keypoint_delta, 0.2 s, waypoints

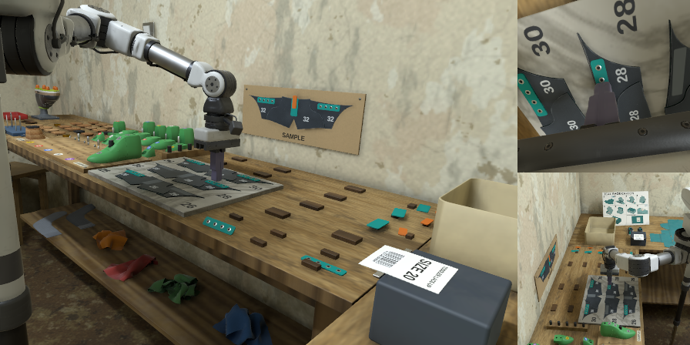R -92 243 908, 0 100 0, -67 0 -74, 0. Base. Camera 280, 1 24 97, 100 -6 0

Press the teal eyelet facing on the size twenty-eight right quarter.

R501505500
